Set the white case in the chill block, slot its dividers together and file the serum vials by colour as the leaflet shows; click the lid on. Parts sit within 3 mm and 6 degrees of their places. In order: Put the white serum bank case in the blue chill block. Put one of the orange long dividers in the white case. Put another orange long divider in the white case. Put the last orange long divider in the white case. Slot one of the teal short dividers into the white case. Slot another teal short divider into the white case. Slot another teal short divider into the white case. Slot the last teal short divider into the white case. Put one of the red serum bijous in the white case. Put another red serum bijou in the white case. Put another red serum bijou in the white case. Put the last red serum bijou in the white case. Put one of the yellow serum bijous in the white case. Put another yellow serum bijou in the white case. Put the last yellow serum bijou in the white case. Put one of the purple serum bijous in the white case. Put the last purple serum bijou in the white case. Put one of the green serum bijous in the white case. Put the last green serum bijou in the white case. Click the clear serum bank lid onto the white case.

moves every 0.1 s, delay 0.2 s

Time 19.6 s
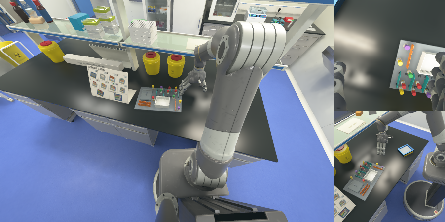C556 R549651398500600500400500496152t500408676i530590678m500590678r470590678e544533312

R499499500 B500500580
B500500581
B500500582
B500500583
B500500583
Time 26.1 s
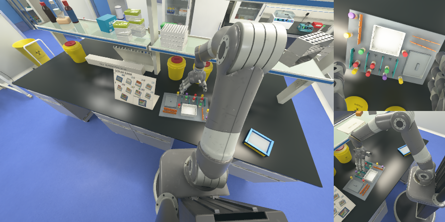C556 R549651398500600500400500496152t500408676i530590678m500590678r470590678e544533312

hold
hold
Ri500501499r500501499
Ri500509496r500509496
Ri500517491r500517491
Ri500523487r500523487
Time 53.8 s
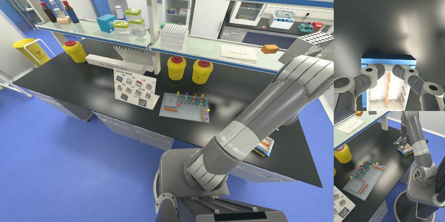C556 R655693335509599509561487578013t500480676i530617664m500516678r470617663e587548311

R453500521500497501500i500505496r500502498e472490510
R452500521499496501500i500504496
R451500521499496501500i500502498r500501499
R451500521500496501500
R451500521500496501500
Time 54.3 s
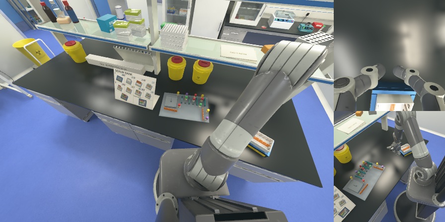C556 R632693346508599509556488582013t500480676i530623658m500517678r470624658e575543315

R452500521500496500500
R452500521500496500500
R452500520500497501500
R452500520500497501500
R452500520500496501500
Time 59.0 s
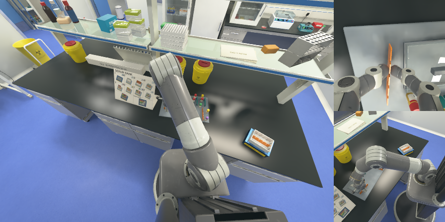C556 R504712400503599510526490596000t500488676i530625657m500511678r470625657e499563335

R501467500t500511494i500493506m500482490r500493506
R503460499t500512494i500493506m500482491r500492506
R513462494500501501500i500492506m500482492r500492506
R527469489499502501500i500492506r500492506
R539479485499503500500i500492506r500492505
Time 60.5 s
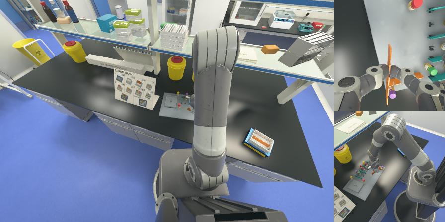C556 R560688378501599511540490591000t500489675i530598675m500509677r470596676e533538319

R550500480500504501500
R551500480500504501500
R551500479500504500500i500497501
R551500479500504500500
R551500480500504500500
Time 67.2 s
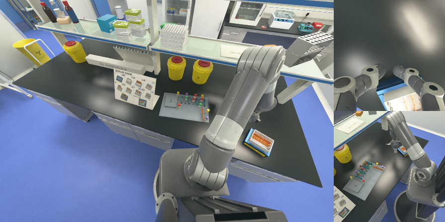C556 R641693352510599503589490544012t500481676i530625657m500517678r470624657e571553328

R454500527500512500500
R454500527500512500500
R455500527500513501500
R455501527500513501500
R456501527500512500500
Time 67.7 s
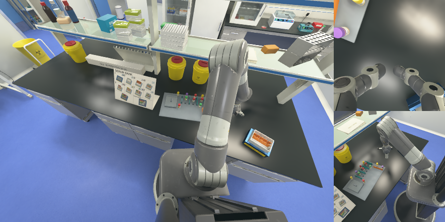C556 R616693367510599502597490521012t500481676i530625657m500517678r470624657e550552335

R456501526500512500500e460510507
R458503524501511500500e462511506
R462506523501510500500e468512505
R467508520500509500500
R477511513500507501500
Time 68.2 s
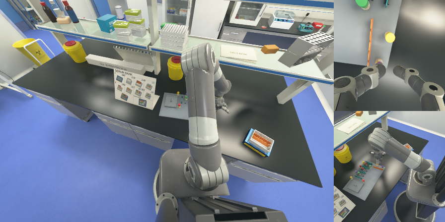C556 R591694381510599500599490497012t500481676i530625657m500517678r470624657e527557339

R488513507
R496509502500501500500
R500503501
hold
hold
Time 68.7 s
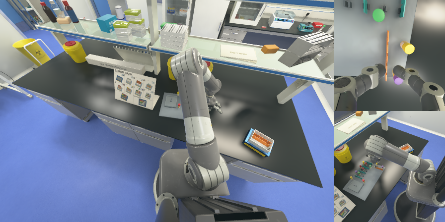C556 R583699386510599499599490488012t500481676i530625657m500517678r470624657e519563342

hold
hold
R500508500
R501516500
R501521501
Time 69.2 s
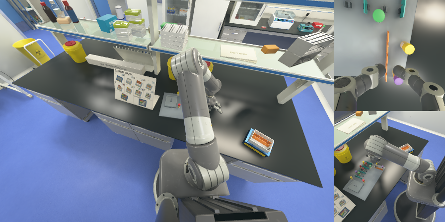C556 R583699387510600499599490488012t500481676i530625657m500517678r470624657e519563342

R500521501t500504500m500495500
R500520499t500505500m500494500
R499516499t500505500
R500509500t500505500m500494500
Rt500505500m500494500
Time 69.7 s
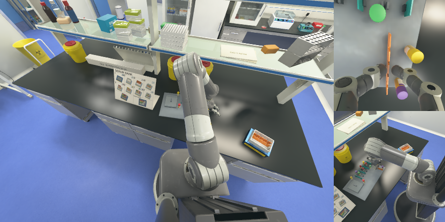C556 R583710387510600498599490488005t500484676i530625657m500513678r470624657e521569347

Rt500505500
Rt500503498m500495497r500499501
R500498500t500507496i500496503m500487493r500494505
R500490500t500511494i500493506m500480489r500493506
R500479500t500512494i500493506m500480490r500492506
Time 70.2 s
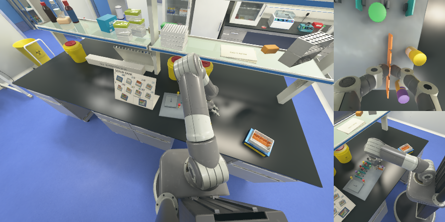C556 R583711387510600499599490488000t500488676i530624658m500509678r470623658e522570347

R500468500i500492506r500492506
R502461498t500512495i500492506r500492506
R512463490500497500500i500492506r500492505
R523469482500493500500i500492505r500492505
R534480475500490501500i500492505r500492505
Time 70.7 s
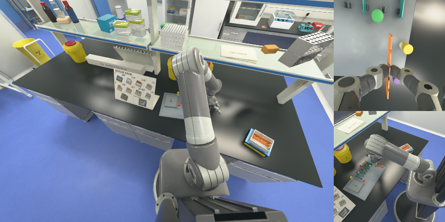C556 R585694385510599500599490490000t500489675i530612667m500508678r470611668e521559340

R539489470501488501500i500493504r500492505
R542495468501488500500i500492504r500492505
R543497467501488500500r500493504e537489490
R543499466501487500500i500494503
R543500467501487500500i500494503
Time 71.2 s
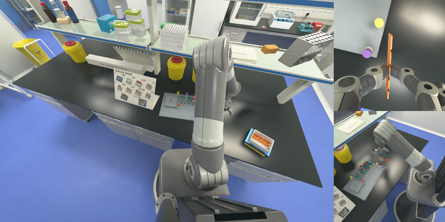C556 R606688369509600504599491512000t500489675i530600674m500508678r470599675e540549332

R543499466501488500500
R544499466501488500500
R543500467501487500500
R543500467501487500500
R544500466501487501500
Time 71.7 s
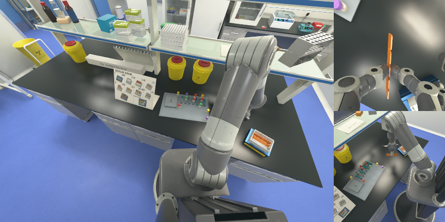C556 R628688352507599508594490534000t500489675i530595676m500508678r470597676e559545326

R544499466501487501500
R543500466501488500500
R542500467501488500500
R542500468501488501500
R541501469501488501500
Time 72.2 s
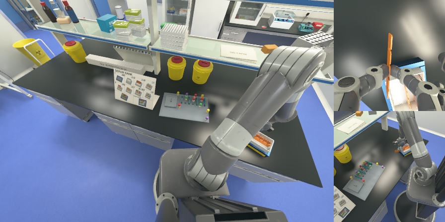C556 R654688332504599511581491558000t500489675i530595676m500508678r470597676e585548313

R538503471501489500500
R533504474501490500500
R524506481501493500500
R515509489501496500500
R507506495500498499500
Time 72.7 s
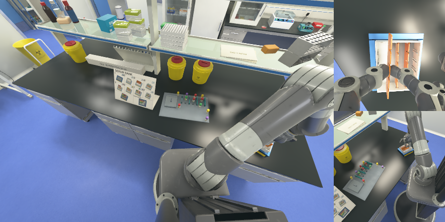C556 R673690317499599513568491573000t500489675i530595676m500508678r470597676e601555304

hold
hold
hold
R500503500
R500507500501500500500
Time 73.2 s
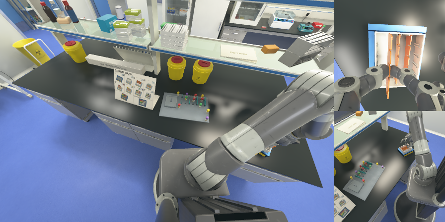C556 R675692316500599513566490574000t500489675i530595676m500508678r470597676e603556303

R499509500502500499500e504504500
R500509499502500499500
R501507498
R502504498
R502502499499499498500
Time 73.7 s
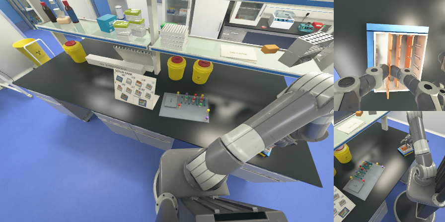C556 R675696316501599515566488574000t500489675i530595676m500508678r470597676e604558303

R500502501497499497500
R498503501496500496500
R498505501497500496500
R498507502498500497500
R498508501t500509496m500485493
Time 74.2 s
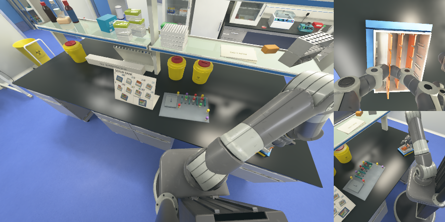C556 R676698316506599511565488575000t500489675i530595676m500508678r470597676e603558306

R499505501499500499500t500503499m500495498
Rt500499500m500501500
Rt500498500m500502500
R500500500t500497500m500503500
Rt500496500m500503500
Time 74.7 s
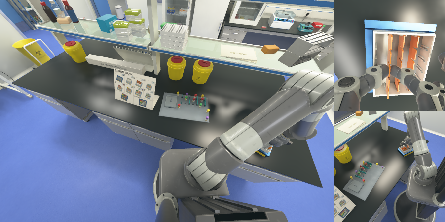C556 R675700316507599510565488575000t500487676i530595676m500510678r470597676e603559307

hold
Rt500498500i500512493m500503500r500511494
Ri500517491r500516490
Rt500499500i500520488r500516490
Ri500516489r500515490
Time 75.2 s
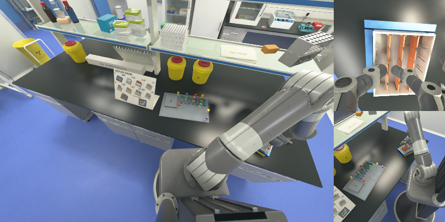C556 R675700316507599510565488575007t500484676i530600674m500514678r470602673e603559307

Ri500513490r500513490
Ri500509492r500510492
Ri500506495
hold
R500498500
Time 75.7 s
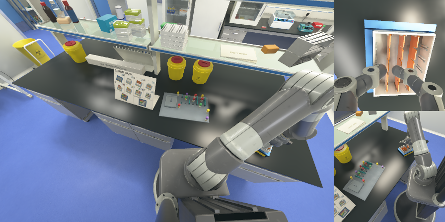C556 R675700316507599510565488575008t500483676i530622659m500515678r470623658e603559307

R500490500
R497482503500501500500t500498500m500502500
R487483515500505500500
R476489529500509500500m500502500
R470494539500510500500
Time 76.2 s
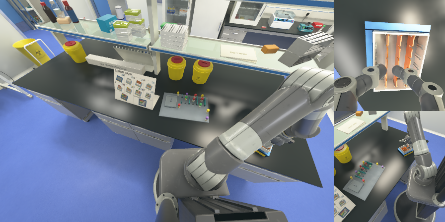C556 R674695317508599510566488574010t500482676i530625657m500515678r470625657e600557307

R467497541499511501500
R466499542499512501500
R466500543500512500500
R466500544500512500500
R465500544500512500500
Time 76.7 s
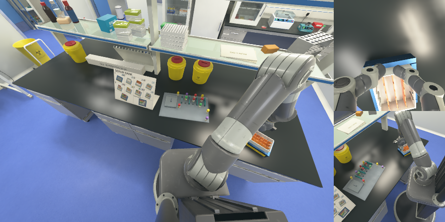C556 R657693339509599508581488558012t500481676i530624657m500517678r470625657e585553319

R466500543500512500500e463507527
R466500543500512500500
R465500544499512500500
R466500543499512500500
R466501543500512500500
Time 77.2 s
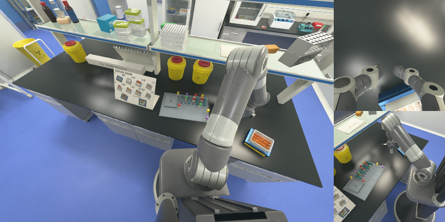C556 R638692363511599505592488537012t500481676i530624657m500517678r470624657e565555334

R466501543500512500500
R466500543500511500500
R466500543500511500500
R466500543500512501500
R467500543500512500500
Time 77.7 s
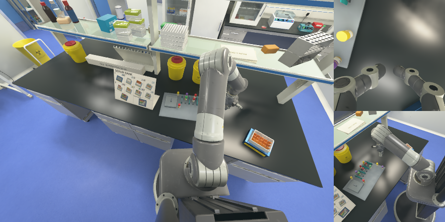C556 R617693389512599501599488512012t500481676i530624657m500517678r470624657e542565346

R468502541501511500500
R468503539501511500500
R471505537500510500500
R474508533500509500500
R483512522501506500500
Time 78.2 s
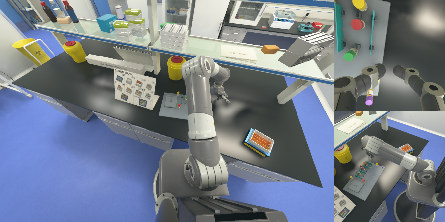C556 R601693410512599499599488492012t500481676i530624657m500517678r470624657e531575351

R491513512501503501500
R497509504
hold
hold
hold
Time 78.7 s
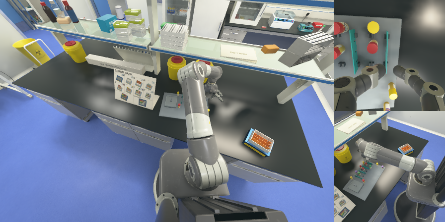C556 R594699419511599498598489484012t500481676i530624657m500517678r470624657e528584355

R500508500
R500516500e497511503
R500521499
R500521500t500504500m500495500
R500520500
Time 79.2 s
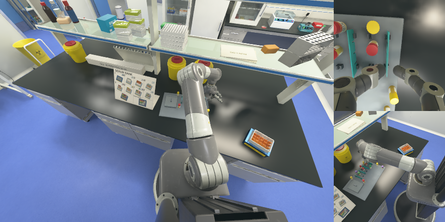C556 R594703418511599498598489484012t500481676i530624657m500517678r470624657e528587356

R500516500t500504500m500495500
R500509499t500504500m500494500
Rt500504500m500495500
R500500500t500504500m500495500
Rt500501500m500498499
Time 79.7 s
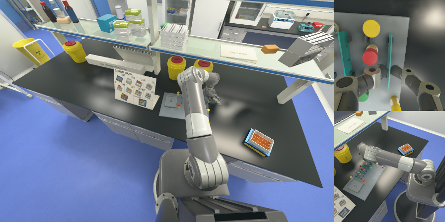C556 R594712418511599498598489484000t500486676i530624657m500510679r470624657e529592358

R500499500t500504498i500498502m500491496r500499501
R500490500t500509496i500493506m500484492r500495504
R500480500t500512494m500479489r500491507
R500469499i500492506r500492507
R502463498t500512494i500492506m500480490r500492506
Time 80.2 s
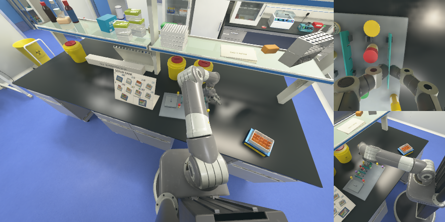C556 R594709418511599499598489484000t500488675i530621660m500508678r470621660e528591357

R508462491499501500500t500512495i500492506r500492506
R516468481499503500500i500492505r500492505
R524477473499505500500i500492505r500492505
R529486466498505500500i500492505r500492505
R532493463498506500500i500492505r500492505
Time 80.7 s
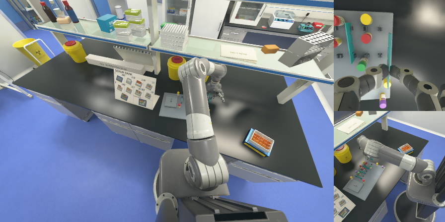C556 R599690413511599498598489481000t500488675i530609669m500508678r470609669e528578353

R533497462499506500500i500492504
R534499461499506501500e516494498
R534500460498506501500e517496498
R534500461498506500500i500496501
R534499460498507500500
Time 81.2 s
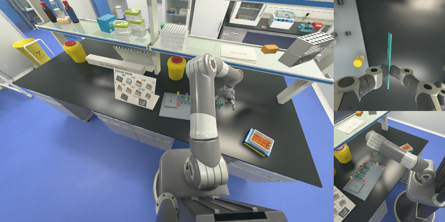C556 R617688391510599495595489470000t500488675i530598675m500508678r470600675e536571350

R534500460499507500500
R534500461499506500500
R534500460498506500500
R534500460498506500500
R533500460499506501500
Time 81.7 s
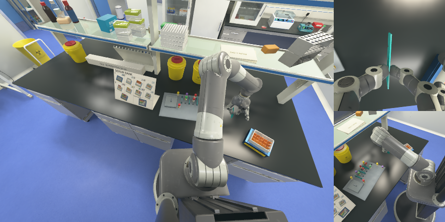C556 R636687369508599491591489459000t500488675i530594676m500508678r470600675e548569348

R534500460499507501500
R534499460499507500500
R533500461499506500500
R533500461499506500500e529507494
R534500461499506500500e529509493
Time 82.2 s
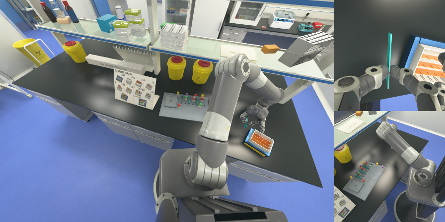C556 R656688345505599488584489447000t500488675i530594676m500508678r470600675e568570343

R533500462499506500500
R531501464499506500500
R529503466499505500500
R525505469499505500500
R519507477
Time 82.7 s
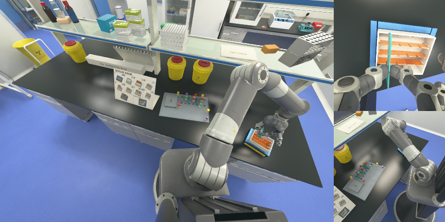C556 R673688326503599486579489439000t500488675i530594676m500508678r470600675e581574340

R512508486500502500500
R505505495
hold
hold
hold
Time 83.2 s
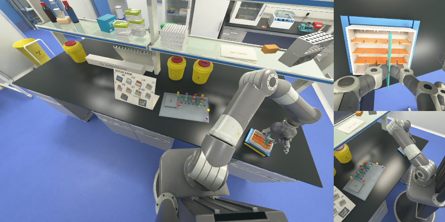C556 R680691317502599485576489435000t500488675i530594676m500508678r470600675e591578335

R500507498500500499500
R499513497501500499500
R500510499
R502504501501500499500
R501503502502500498500
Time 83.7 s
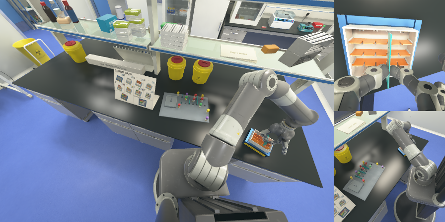C556 R680695316503599486576489435000t500488675i530594676m500508678r470600675e592579336

R499504500504500497500
R498504498505500495500
R498506497505501495500
R498509498504500497500
R498510499t500509496m500485493
